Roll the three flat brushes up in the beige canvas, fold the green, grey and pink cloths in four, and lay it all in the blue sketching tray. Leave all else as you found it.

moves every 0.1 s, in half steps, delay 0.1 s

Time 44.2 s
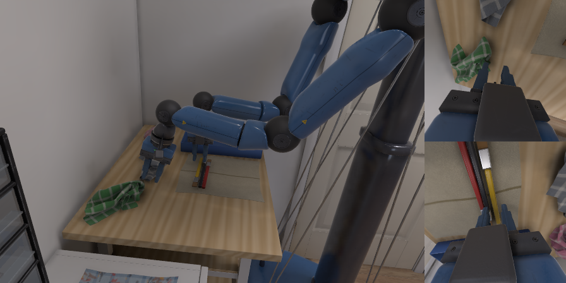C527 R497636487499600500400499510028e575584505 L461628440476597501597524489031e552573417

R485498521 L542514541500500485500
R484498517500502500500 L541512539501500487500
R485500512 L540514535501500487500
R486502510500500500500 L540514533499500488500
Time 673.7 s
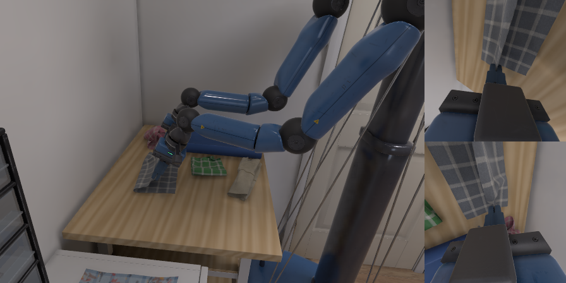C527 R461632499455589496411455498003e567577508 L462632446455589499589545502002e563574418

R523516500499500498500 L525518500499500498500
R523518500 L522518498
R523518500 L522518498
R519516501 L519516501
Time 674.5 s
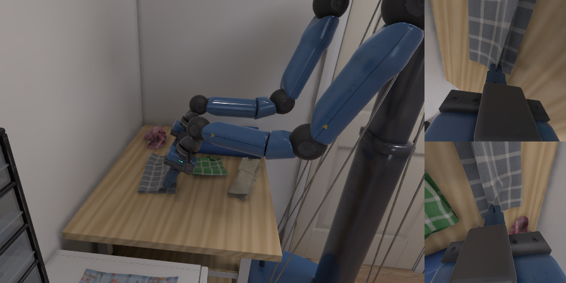C527 R469639499457590496410456498003e574580509 L471639446456590499590544502002e570577416

hold
R505504503 L504504499
R507508504 L510508499
R510510506 L513512501
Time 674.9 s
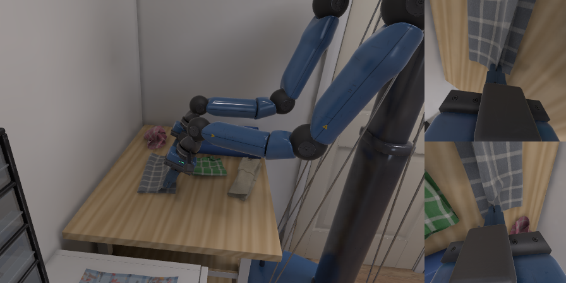C527 R470639500457590496410457498002e574580509 L471639446456590499590544502002e570577416

R510512508 L512512499
R510512506 L510512499
R507510504 L508510500
R505508503 L506508498
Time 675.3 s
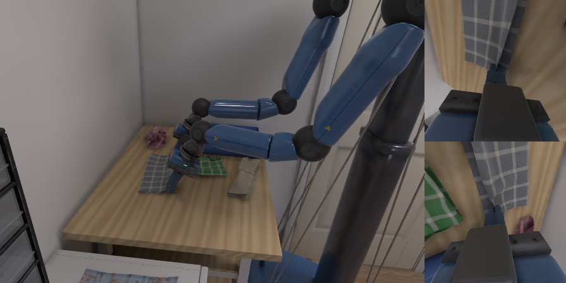C527 R472642501457590495410456498002e576580509 L474642446456590499590544502002e572578415

R503506503 L503506497
hold
hold
hold
R502500499502500499510 L500498500500500500510
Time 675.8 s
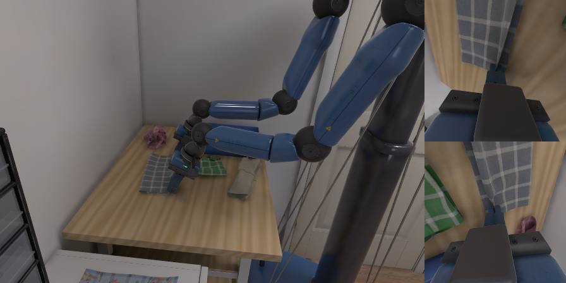C527 R472643501457590495410456498002e577580509 L474643446456590499590544502002e572578415

R502498499 L500496500
R500496500 L500494500
R500496500500500500516 L500494500500500500517
R500494500
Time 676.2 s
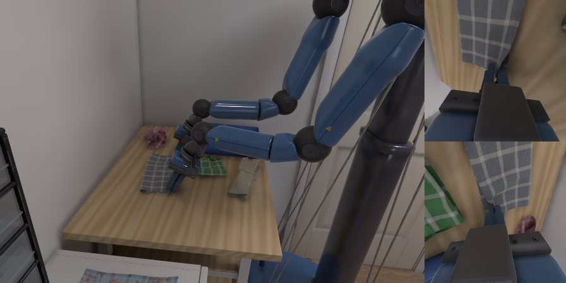C527 R472642501457590496410457498007e577580509 L474643446456590499590544502017e573578415

R500496500500500500512 L500496500500500500507
R500496500
L500496500
hold
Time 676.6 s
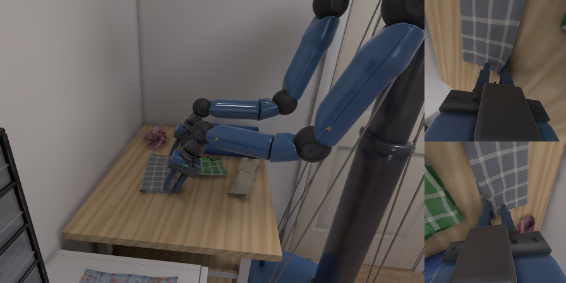C527 R472642501457590496410456498026e577580509 L474642446456590499590544502026e573578415

R502496499
R508490498 L506492500
R514484498 L515482500
R523474500 L523472500
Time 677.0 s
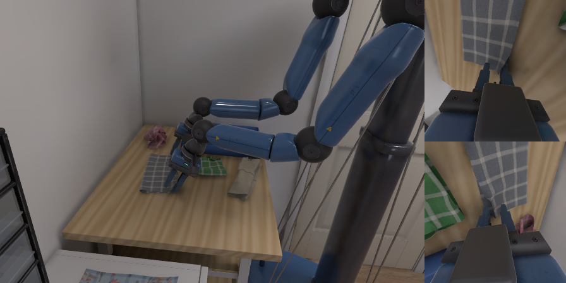C527 R473640501457590496410457498026e578581509 L475640446456590499590544502026e573578415

R529464499 L529466499
R531454494 L532454496
R532446489 L533446491
R530448488 L528448489
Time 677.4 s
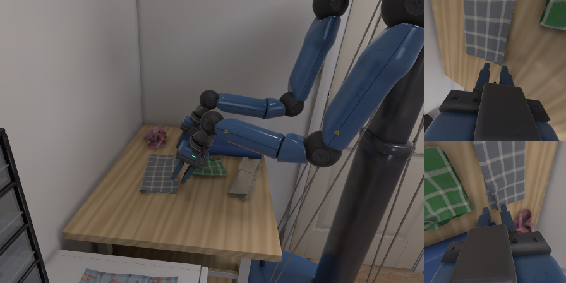C527 R479632500456590496410456498026e584582510 L482632446456590499590544502026e579580413

R522458488 L522458488
R511478493 L513476493
R502492499
R500500500
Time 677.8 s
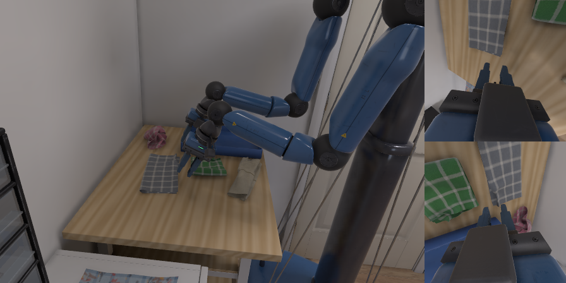C527 R484624498456590496410456498026e588583509 L486624444456590499590544502026e583581411

hold
R500500500
hold
R499498498498504501503 L506494492500498500500
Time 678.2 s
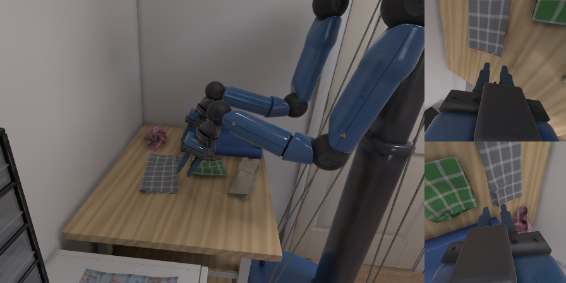C527 R483624498457590496410456498026e588583509 L485624444456590499590544502026e583581411

R496496493498510499500 L515486479
R494492485495516495500 L524476465
R492490479493520496500 L533468452502498499500
R492488477492524494504 L537464445
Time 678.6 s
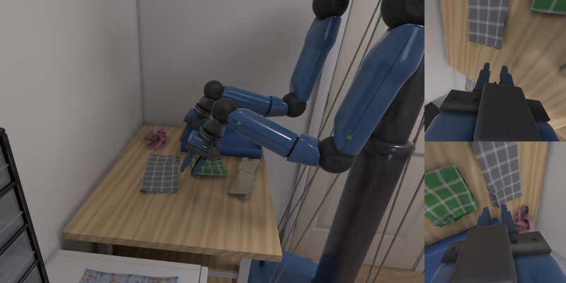C527 R482623496458591497409458507029e586582509 L489620438456590499590544503026e586582409

R491486473492528494500 L540460440502498499500
R488486470490530494500 L541458437502496499500
R488488470490530492500 L540458438502496499500
R488490470490530492503 L534462441502498499500
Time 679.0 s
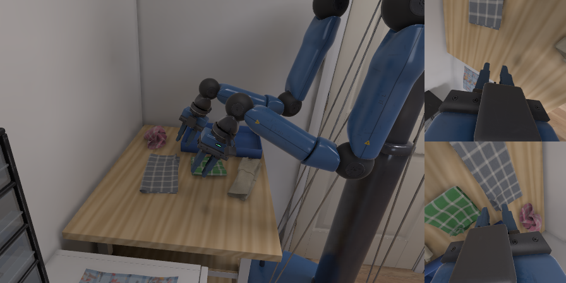C527 R480620490462592499412464529031e580581507 L499611425457590500590543506026e596583404

R488490470490528494500 L529466447502498499500
R490492470492528494500 L523472453502496499500
R489494468494528493500 L518474458
R487496466496530491500 L514478459500498500500
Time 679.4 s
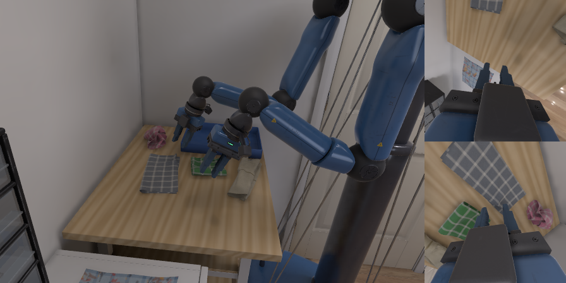C527 R478619483467594501419471551034e574579504 L505604414457590501590543509026e602583403

R486494464496530491500 L512478460500498500500
R485494460496532491500 L512478460500496500500
R487496458496534491500 L512478460502496499500
R484494457496534491500 L512478460
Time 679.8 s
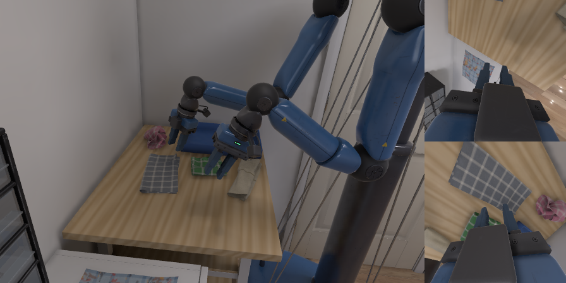C527 R475618475474597505432478570034e565575499 L508599405456590500590543511026e604583403

R484494455496534491500 L512478460500498500500
R486496454495534489500 L511478462500496500500
R486496454495534489500 L509480464
R484494455496534491500 L509482464502498499500
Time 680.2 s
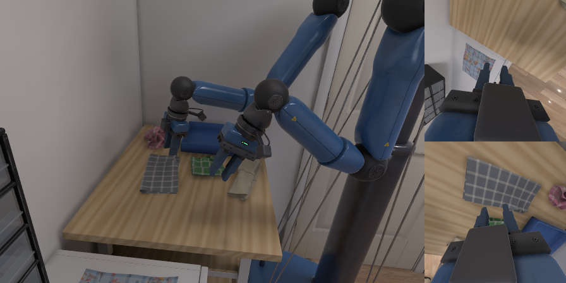C527 R471617465484598508451485586034e555569492 L510594396457590500589543513026e604583403

R484494457496532493500 L510482466502498499500
R487496458494530493500 L508484469500496500500
R487496460494528491500 L507484471
R488496464496526493500 L507486473500498500500
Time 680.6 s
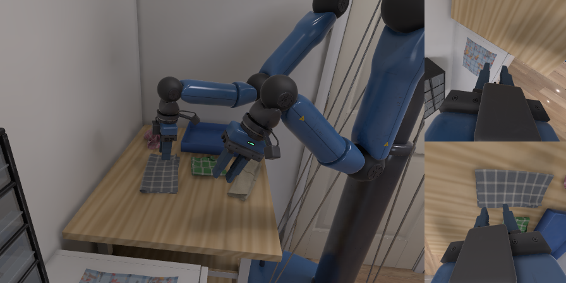C527 R468616455492599507473491596034e546561486 L512591389457590500589543515026e602583403

R489496466497524495500 L507488478
R490498471497520495500 L505490480502498499500
R492498477497516495500 L504490484
R493498481497512497500 L503494489
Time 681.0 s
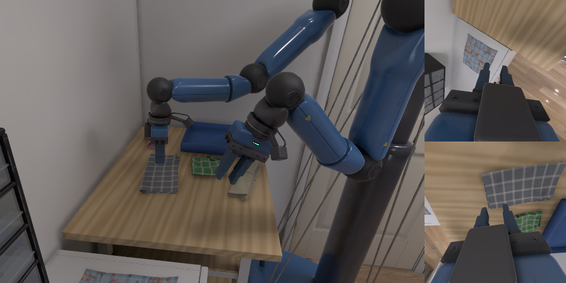C527 R466616448498600506489494599034e539552481 L513588384457590501589543516026e600583403

R496498486499508498500 L502496493
hold
R499498498
hold
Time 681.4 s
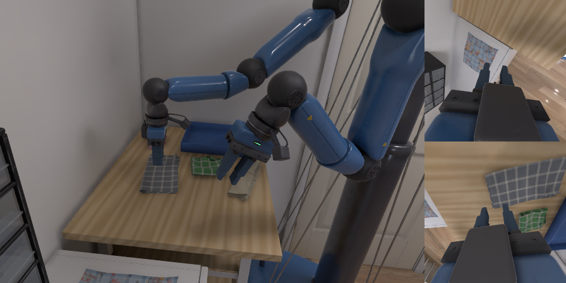C527 R465615446500600506494494600034e536548478 L514588383457590501589543517026e599583403

L500500500
hold
R500504500 L499504498
R500516500e500516500 L500514500e502516499
R501530502e501534502 L502530499e500534500
R501544502e501544502 L502544499e502542501
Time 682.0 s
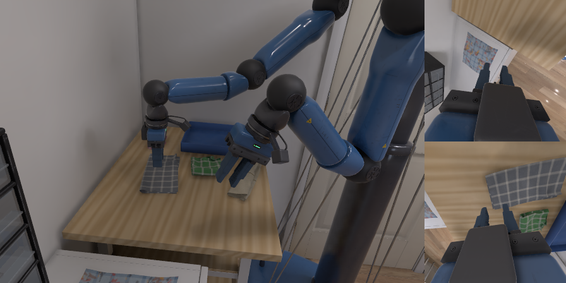C527 R465618446500600506494494600034e536549478 L514590383457590501589543517026e599585403

R500552500e498540501 L500552500e509542502
R500546500e498538501 L500546500e504540501
R500538500e500538500 L500538500e500540500
R500536500e500540500 L500536500e500540500
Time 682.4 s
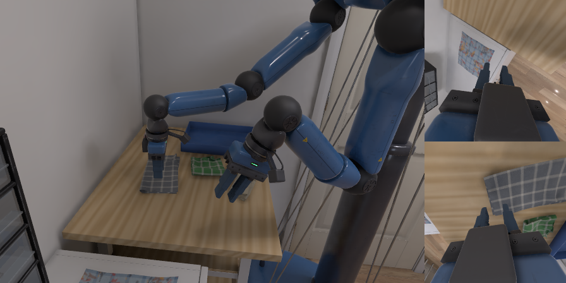C527 R465629446500600506494494600034e536558478 L514601383457590501589543517026e601594403

R502538499e500540500 L500538500e500540500
R500538500e500540500 L500536500e500540500
R500530500e501542502 L500528500e493540498
R500514500e501530502 L500514500e491528498
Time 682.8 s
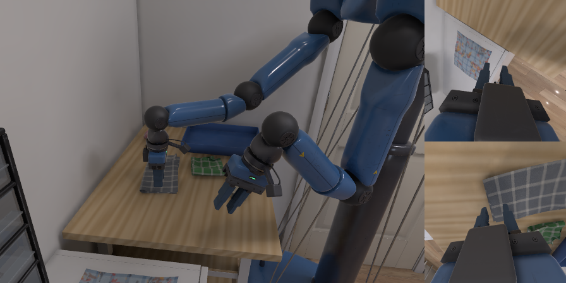C527 R465637446500600506494494600034e536567478 L514609383457590501589543517026e600602403

hold
hold
hold
hold
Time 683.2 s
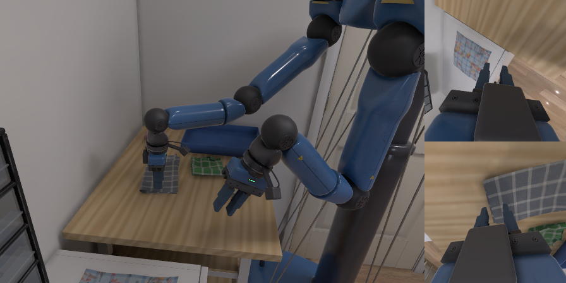C527 R465638446500600506494494600034e536571478 L514610383457590501589543517026e599606403

R500508500500502500500
R499518498
R499520498
R499520498498500501500
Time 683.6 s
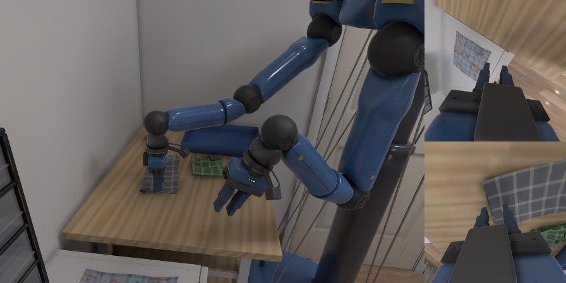C527 R465640446500600506495494600034e536570478 L514610383457590501589543517026e599606403

R502516499
R501512502
R500510500
R500506500
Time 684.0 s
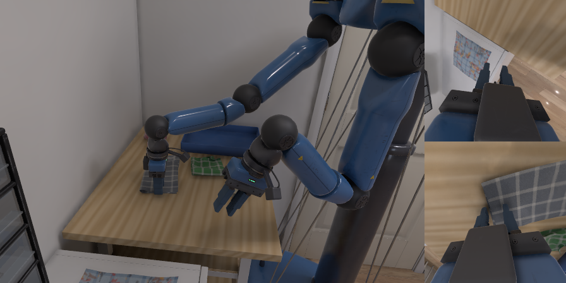C527 R465644446500600505495495600034e535569478 L514610383457590501589543517026e599606403

R500502500
hold
hold
hold
R500502500
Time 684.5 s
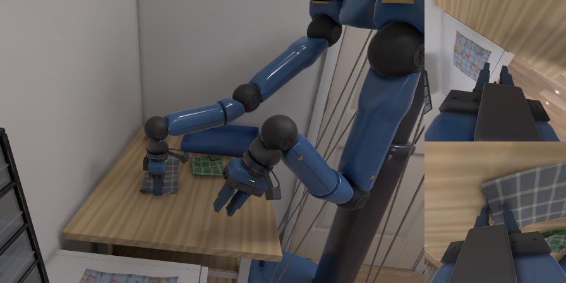C527 R465644446500600505495495600034e535569478 L514610383457590501589543517026e599606403

R500504500
R500504500
R500506500
R500508500
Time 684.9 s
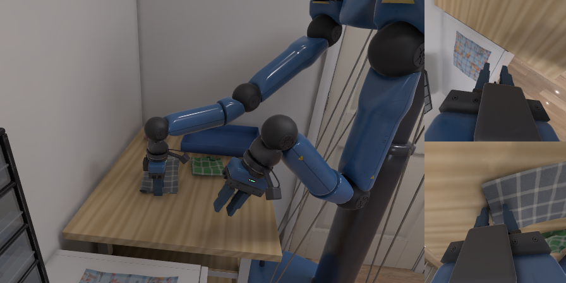C527 R465645446500600505495495600034e535568478 L514610383457590501589543517026e599606403

hold
R501508502500500500497
hold
R501508504502500499493
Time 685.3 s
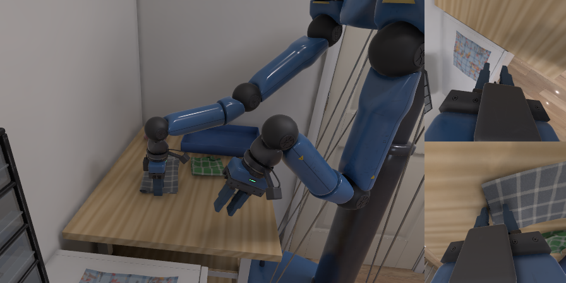C527 R465645446500600504495496600033e535568478 L514610383457590501589543517026e599606403

R502508506
R502508506500500500496
R502508508
R502508506500500500497
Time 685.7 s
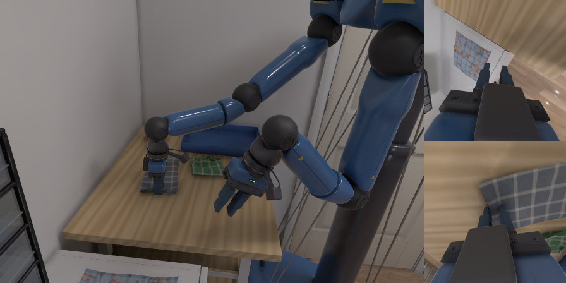C527 R465645446500600505495495600023e535569478 L514610383457590501589543517026e599606403

R502508506
R502508506500500500496
R502506508
R502508506499500498497
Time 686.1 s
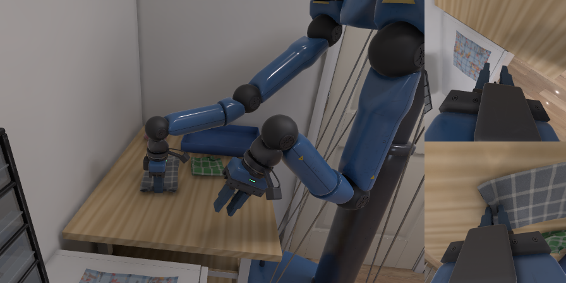C527 R465645447499600505495495600016e535570479 L514610383457590501589543517026e599606403

R502508506
R502508506500500500497
R502508508
R502508508500500500497
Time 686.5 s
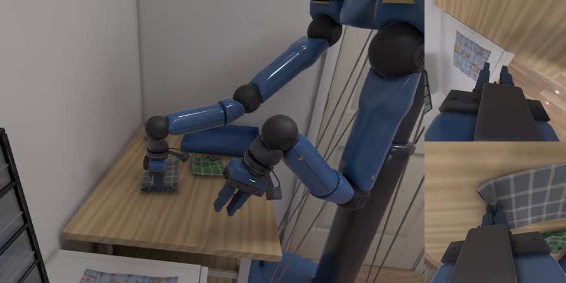C527 R465645448499600505495495600011e535570479 L514610383457590501589543517026e599606403

hold
R502508508501500498497
hold
R502508506500502500497
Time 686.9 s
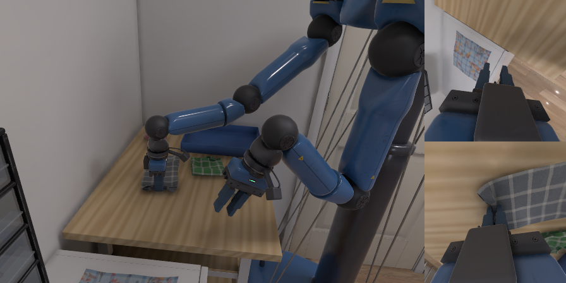C527 R465645448500600505495495600009e535570479 L514610383457590501589543517026e599606403

R502508506
hold
hold
R501510504
R501508504
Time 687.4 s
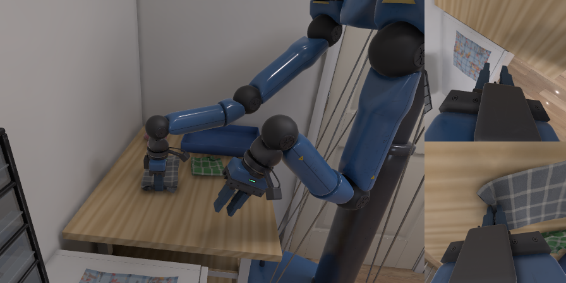C527 R465645449499600505495495600009e536571480 L514610383457590501589543517026e599606403

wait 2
R502504506
R502498506499500498500
R500490506498500499500
R500482508496500499500
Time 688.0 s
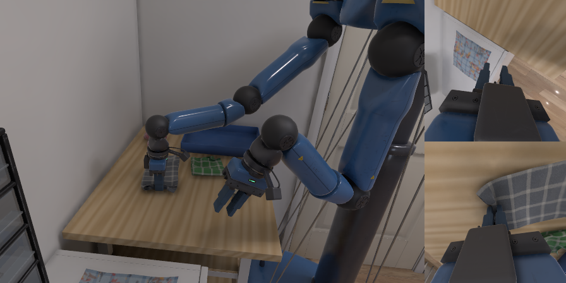C527 R465645449500600505495495600009e536571480 L514610383457590501589543517026e599606403

R503478510494500500500
R503476510494500500500
R499472513494500500500
R499472519492500500500
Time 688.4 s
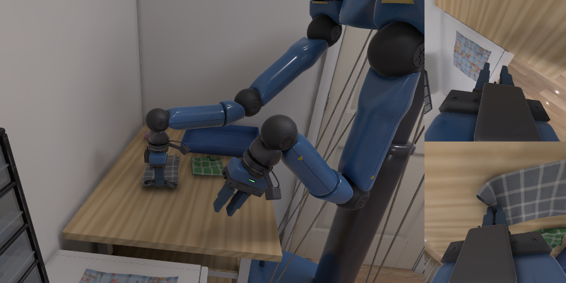C527 R465640451500600501495499600009e538575483 L514610383457590501589543516026e599606403

R498470525490500501500
R497468530489500499500
R498472533489500499500
R498476533487500499500
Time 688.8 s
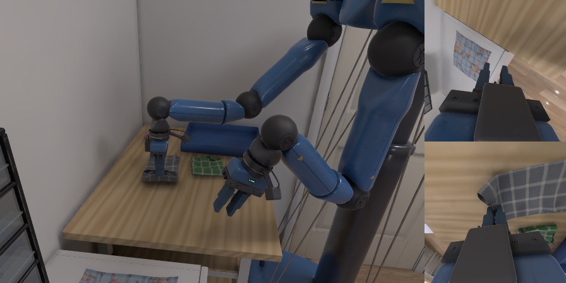C527 R464633456501600493495507600009e539578488 L514610383457590501589543517026e599606403

R499484535489502499500
R498486538489502499500
R498488540489502499500
R499492542490500501500
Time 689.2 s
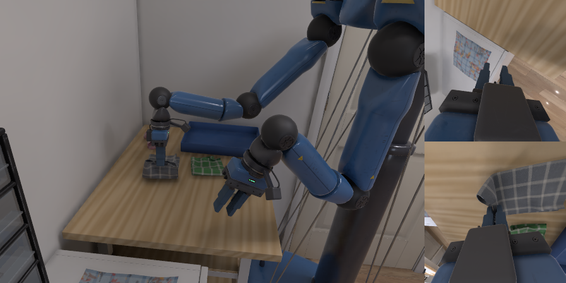C527 R464629464501599485496515599009e540581494 L514610383457590501589543517026e599606403

R499494542490500501500
R499496544489502499500
R499500544489502499500
R499506544489500499500
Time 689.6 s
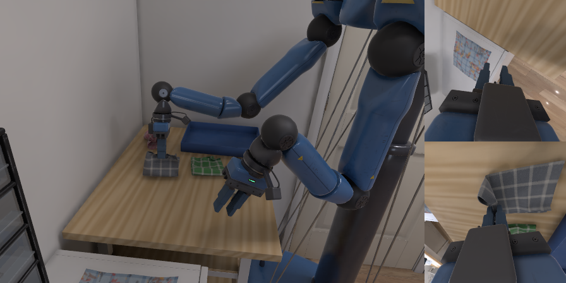C527 R463628473501597477497523597009e541583501 L514610383457590501589543517026e599606403

R499512544490500501500
R500516546490502501500
R499518542490502501500
R499518537490502501500
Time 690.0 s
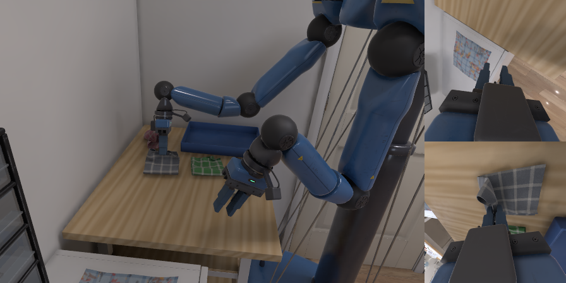C527 R463630483501595469498531595009e542584507 L514610383457590501589543517026e599606403

R500518533492500500500
R497520530494500500500
R496520526496502499500
R500518523496502499500
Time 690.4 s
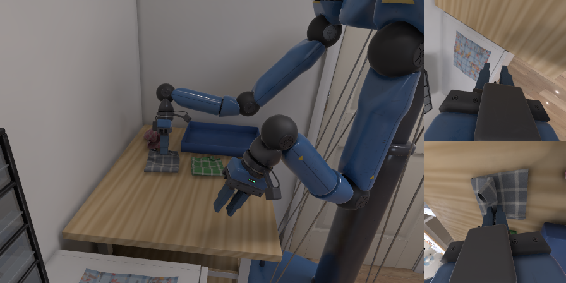C527 R463634491501593462498538593009e542585512 L514610383457590501589543517026e599606403

R500512516496500501500
R501508510498500501500
R500504506
hold
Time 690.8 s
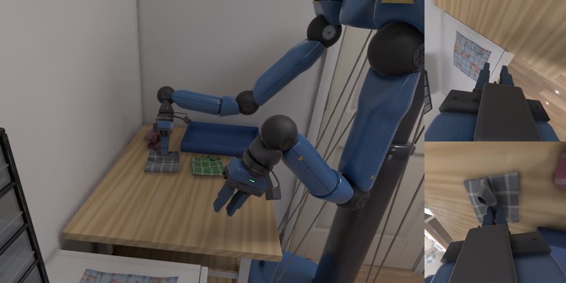C527 R462638495501592460499540592009e542584514 L514610383457590501589543517026e599606403

R500500500
hold
hold
R501504504498500501500
R501508510
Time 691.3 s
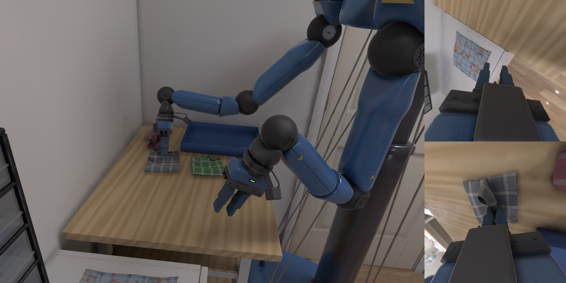C527 R462638495501592460499540592009e542584514 L514610383457590501589543517026e599606403

R501510512498500499500
R501510512498500501500
R501512510498500501500
R500512508
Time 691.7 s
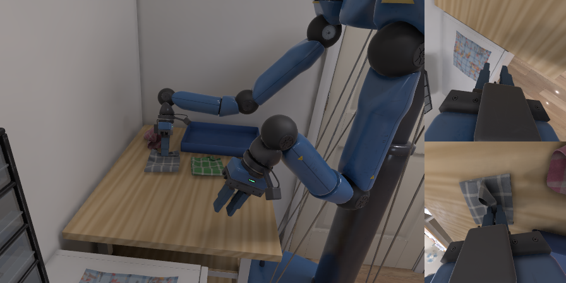C527 R462640497501591458499542591009e542584515 L514610383457590501589543517026e599606403

R500508506
R499504504
R501502502
hold
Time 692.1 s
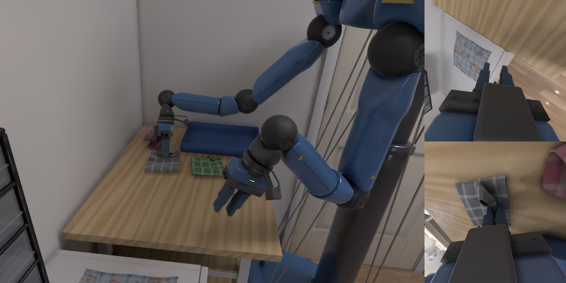C527 R462642499501591458499542591009e541584516 L514610383457590501589543517026e599606403

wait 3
R500498500
R500498500500500500507
R500498500
R500498500
hold
R500498500
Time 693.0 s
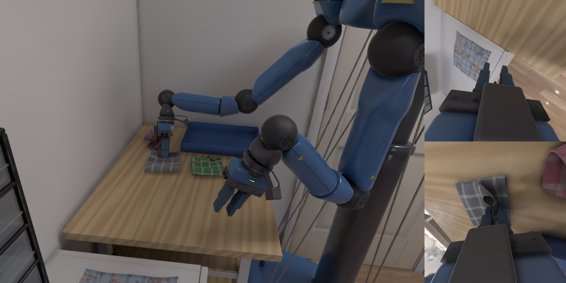C527 R462642499501591458499542591016e541584516 L514610383457590501589543517026e599606403

hold
R500498500500500500505
hold
R500498500500500500504
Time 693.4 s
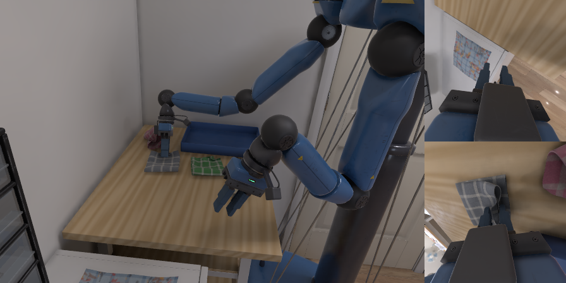C527 R462642499501591458499542591021e541584516 L514610383457590501589543517026e599606403

R501496502
hold
hold
R501500504
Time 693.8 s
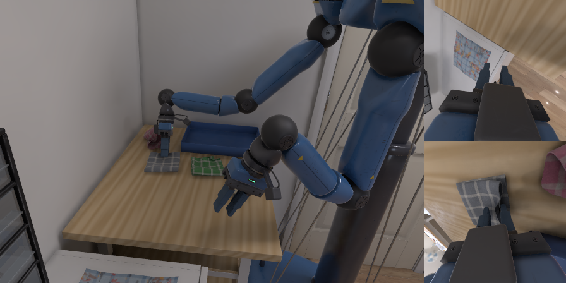C527 R462641499501591458499542591025e541584516 L514610383457590501589543517026e599606403

R500498508502500501500
R502496514504500501500
R503496518506500500500
R501496520508500500500
